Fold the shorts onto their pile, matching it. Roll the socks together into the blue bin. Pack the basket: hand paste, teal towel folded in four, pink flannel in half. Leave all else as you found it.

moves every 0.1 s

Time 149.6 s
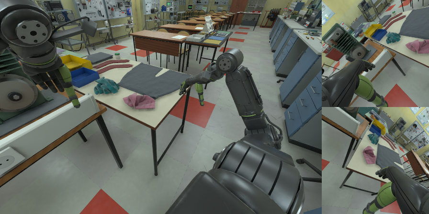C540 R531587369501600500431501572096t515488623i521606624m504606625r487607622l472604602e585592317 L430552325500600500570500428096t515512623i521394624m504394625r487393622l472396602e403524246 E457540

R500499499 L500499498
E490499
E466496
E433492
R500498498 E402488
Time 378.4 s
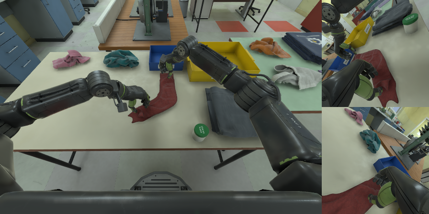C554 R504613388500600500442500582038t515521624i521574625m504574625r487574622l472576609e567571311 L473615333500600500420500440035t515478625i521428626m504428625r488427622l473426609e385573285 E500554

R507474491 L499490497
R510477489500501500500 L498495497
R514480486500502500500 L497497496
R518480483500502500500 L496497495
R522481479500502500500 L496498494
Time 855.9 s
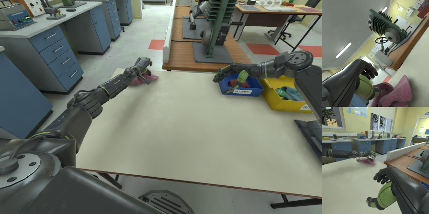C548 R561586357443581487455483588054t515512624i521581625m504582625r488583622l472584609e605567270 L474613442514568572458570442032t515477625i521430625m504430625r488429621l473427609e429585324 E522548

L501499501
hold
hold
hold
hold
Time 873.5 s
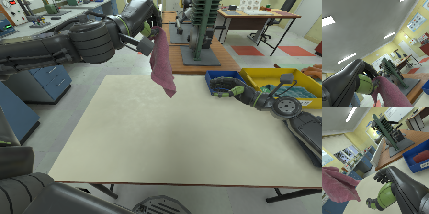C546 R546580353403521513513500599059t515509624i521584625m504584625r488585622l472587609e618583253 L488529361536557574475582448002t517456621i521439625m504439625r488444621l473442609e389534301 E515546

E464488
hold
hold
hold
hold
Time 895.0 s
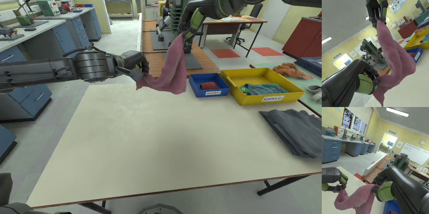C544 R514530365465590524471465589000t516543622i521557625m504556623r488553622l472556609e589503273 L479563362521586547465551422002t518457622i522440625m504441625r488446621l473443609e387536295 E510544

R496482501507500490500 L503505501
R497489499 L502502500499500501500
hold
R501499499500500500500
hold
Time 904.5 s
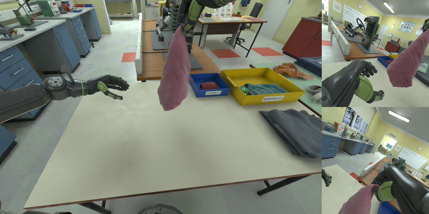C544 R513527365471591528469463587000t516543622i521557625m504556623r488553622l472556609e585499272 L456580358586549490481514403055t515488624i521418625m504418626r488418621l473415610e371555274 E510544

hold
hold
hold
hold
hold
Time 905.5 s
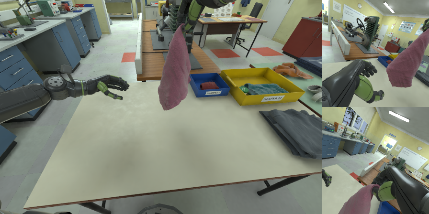C544 R513527365471591528469463587000t516543622i521557625m504556623r488553622l472556609e585499272 L456580358586549490481514403055t515488624i521418625m504418626r488418621l473415610e371555274 E510544

hold
hold
hold
hold
hold
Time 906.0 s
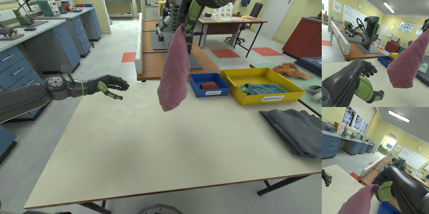C544 R513527365471591528469463587000t516543622i521557625m504556623r488553622l472556609e585499272 L456580358586549490481514403055t515488624i521418625m504418626r488418621l473415610e371555274 E510544

hold
hold
hold
hold
hold
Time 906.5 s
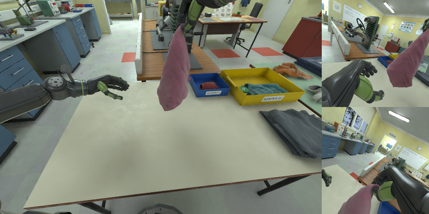C544 R513527365471591528469463587000t516543622i521557625m504556623r488553622l472556609e585499272 L456580358586549490481514403055t515488624i521418625m504418626r488418621l473415610e371555274 E510544

hold
hold
hold
hold
hold
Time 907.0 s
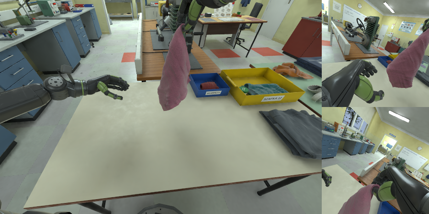C544 R513527365471591528469463587000t516543622i521557625m504556623r488553622l472556609e585499272 L456580358586549490481514403055t515488624i521418625m504418626r488418621l473415610e371555274 E510544

hold
R500499499501500495500
R499500499502500490500
R498500498502501488500
R498500498501501488500
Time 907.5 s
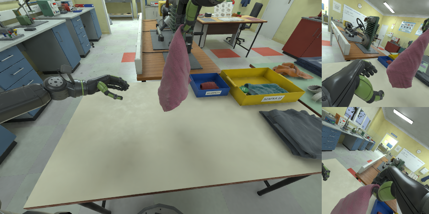C544 R513527365484594530464466587000t516543622i521557625m504556623r488553622l472556609e581497272 L456580358586549490481514403055t515488624i521418625m504418626r488418621l473415610e371555274 E510544

R498499499501501487500
R498500499502501487500
R497500499502500486500
R498500499502500485500
R498500499502501485500e483496503
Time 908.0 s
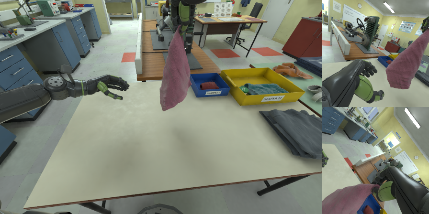C544 R513528366510594533457474586000t516543622i521557625m504556623r488553622l472556609e572493272 L456581358586549490481514403055t515488624i521418625m504418626r488418621l473415610e372555274 E510544

R498501499502501485500
R497502499502501485500
R497502499502501484500e480499504
R497501498502501484500
R497502499502501484500
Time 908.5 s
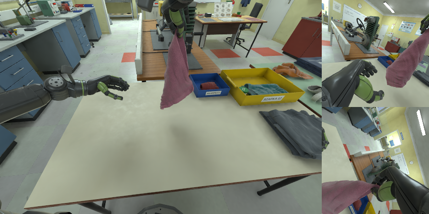C544 R512529366537586536452484586000t516543622i521557625m504556623r488553622l472556609e562492274 L456581358586549490481514403055t515488624i521418625m504418626r488418621l473415610e372555274 E510544

R498502499502501483500
R498502499502500483500
R498502499504500484500e483503504
R498503499506501485500e487505506
R498504498507501485500e488505506
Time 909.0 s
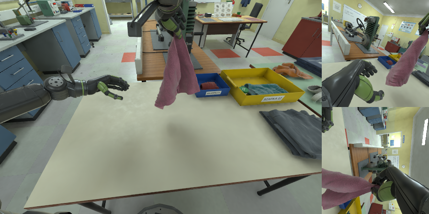C544 R511530366561568541450492586000t516543622i521557625m504556623r488553622l472556609e553493275 L456581358586549490481514403055t515488624i521418625m504418626r488418621l473415610e372555274 E510544

R498503498507501485500e488505506
R498504499506501485500e488506507
R499504499506501485500e488507507
R499504499507501486500e490508507
R499504499507501486500e491509508
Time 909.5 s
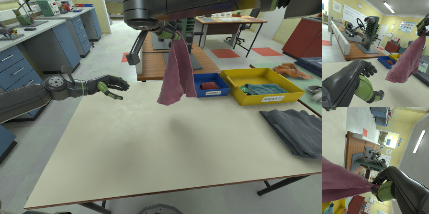C544 R510531367577543547450495586000t516543622i521557625m504556623r488553622l472556609e547496278 L456581358586549490481514403055t515488624i521418625m504418626r488418621l473415610e372555274 E510544

R499503499506500486500e491509509
R499503499506500486500e491510509
R500503499506501487500e492511509
R500504499506501487500e493512510
R500503499505501488500e494512510
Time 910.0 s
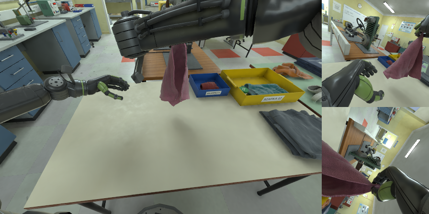C544 R510533367585517550450498586000t516543622i521557625m504556623r488553622l472556609e544501283 L456581358586549490481514403055t515488624i521418625m504418626r488418621l473415610e372555274 E510544

R500503499505501489500e495512510
R500503499505500489500e495513510
R500503499505500490500e496513509
R501501499503501494500
R501499499
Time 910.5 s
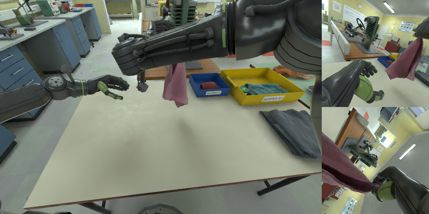C544 R509533367587499549451500587000t516543622i521557625m504556623r488553622l472556609e542506287 L456581358586549490481514403055t515488624i521418625m504418626r488418621l473415610e372555274 E510544

hold
hold
hold
L501499499
hold
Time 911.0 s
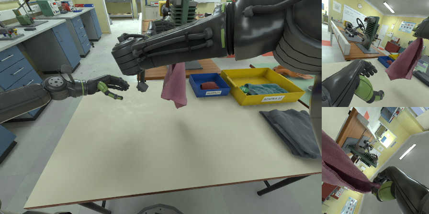C544 R509533367587500549451500587000t516543622i521557625m504556623r488553622l472556609e542506287 L456581358586549490481514403055t515488624i521418625m504418626r488418621l473415610e372555274 E510544

hold
hold
hold
hold
hold
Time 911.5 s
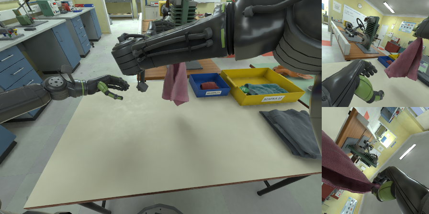C544 R509533367587500549451500587000t516543622i521557625m504556623r488553622l472556609e542506287 L456581358586549490481514403055t515488624i521418625m504418626r488418621l473415610e372555274 E510544

hold
hold
hold
hold
hold
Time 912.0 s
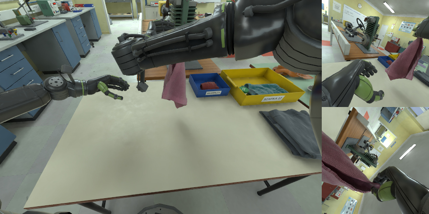C544 R509533367587500549451500587000t516543622i521557625m504556623r488553622l472556609e542506287 L456581358586549490481514403055t515488624i521418625m504418626r488418621l473415610e372555274 E510544

hold
hold
hold
hold
hold
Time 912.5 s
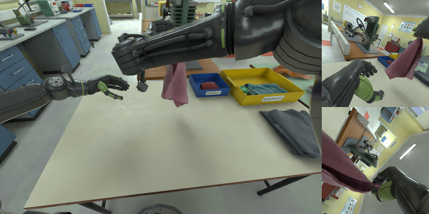C544 R509533367587500549451500587000t516543622i521557625m504556623r488553622l472556609e542506287 L456581358586549490481514403055t515488624i521418625m504418626r488418621l473415610e372555274 E510544

hold
hold
hold
hold
hold
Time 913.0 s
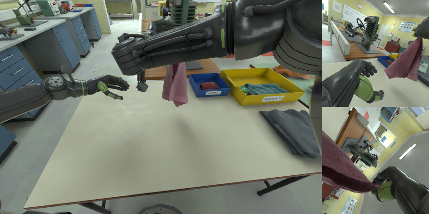C544 R509533367587500549451500587000t516543622i521557625m504556623r488553622l472556609e542506287 L456581358586549490481514403055t515488624i521418625m504418626r488418621l473415610e372555274 E510544

hold
hold
hold
hold
hold
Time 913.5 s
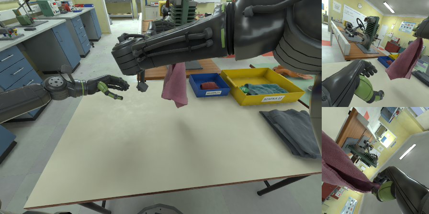C544 R509533367587500549451500587000t516543622i521557625m504556623r488553622l472556609e542506287 L456581358586549490481514403055t515488624i521418625m504418626r488418621l473415610e372555274 E510544

hold
hold
hold
hold
hold
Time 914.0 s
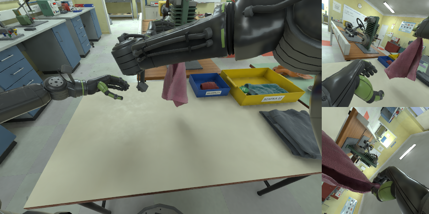C544 R509533367587500549451500587000t516543622i521557625m504556623r488553622l472556609e542506287 L456581358586549490481514403055t515488624i521418625m504418626r488418621l473415610e372555274 E510544

hold
hold
hold
hold
hold
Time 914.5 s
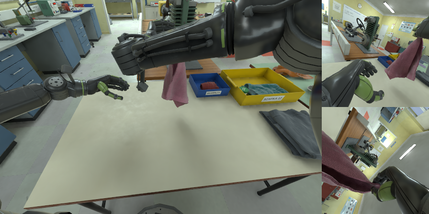C544 R509533367587500549451500587000t516543622i521557625m504556623r488553622l472556609e542506287 L456581358586549490481514403055t515488624i521418625m504418626r488418621l473415610e372555274 E510544

hold
hold
hold
hold
hold
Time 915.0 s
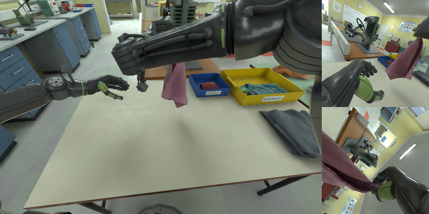C544 R509533367587500549451500587000t516543622i521557625m504556623r488553622l472556609e542506287 L456581358586549490481514403055t515488624i521418625m504418626r488418621l473415610e372555274 E510544

hold
hold
hold
hold
hold
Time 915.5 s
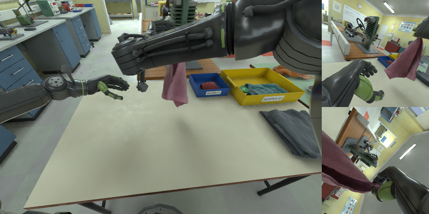C544 R509533367587500549451500587000t516543622i521557625m504556623r488553622l472556609e542506287 L456581358586549490481514403055t515488624i521418625m504418626r488418621l473415610e372555274 E510544

hold
hold
hold
L509499495499499495500t500494500i500511500m500511500r500510500l500509500
L516500492498497491500l500511500
L518500491498496490500i500505500m500506499r500505500
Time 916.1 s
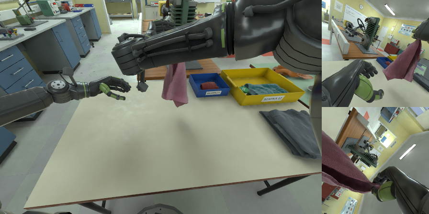C544 R509533367587500549451500587000t516543622i521557625m504556623r488553622l472556609e542506287 L459581356590543491484514402044t515484624i521426625m504426626r488425622l473423610e372556274 E510544

L517499492499496490500t500496500i500503500m500503499r500503500l500503500
L517500492499496491500t500497500m500501500
L517501492499496491500t500496500
L517500492499496491500t500499500r500501500
L517500491498496490500t500493499i500504499m500502499
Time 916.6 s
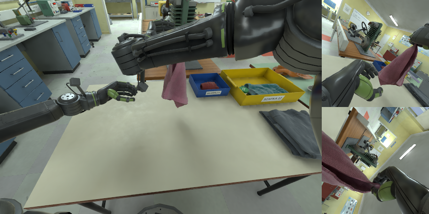C544 R509533367587500549451500587000t516543622i521557625m504556623r488553622l472556609e542506287 L468581353596527497493514401036t515479624i521429625m504428625r488428622l473426610e372565273 E510544

L521500490498496488500t500497500i500502500m500501500
L525501489498495486500t501491498i500504499m500503499
L526501488498494485500t500502501i500498501m500499501
L525501488498494485500m500499500
L524501489498494486500e521546493
